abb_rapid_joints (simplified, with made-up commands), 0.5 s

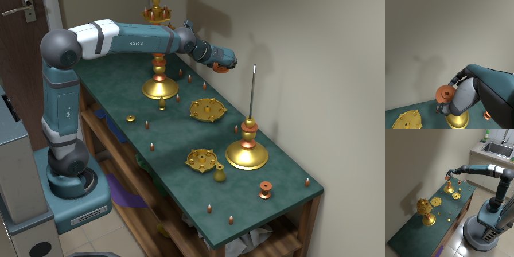R joints -1 0 110 22 49, 609 48 337, 32 46 -83, 81 -58 -1, 32, tips 17 14 124, 15 78 125, 6 45 63. Torso joints 485. Base. Camera -199 -1091 1253, 40 65 -65, 85 -52 0
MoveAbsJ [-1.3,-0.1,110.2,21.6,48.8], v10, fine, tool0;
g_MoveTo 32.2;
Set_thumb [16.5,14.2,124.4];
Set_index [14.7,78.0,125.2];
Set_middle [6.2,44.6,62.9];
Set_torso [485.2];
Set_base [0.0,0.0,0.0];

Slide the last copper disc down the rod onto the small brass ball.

MoveAbsJ [6.6,4.6,92.2,34.4,48.4], v300, fine, tool0;
g_MoveTo 17.0;
Set_thumb [17.6,36.0,120.3];
Set_index [17.7,56.7,120.5];
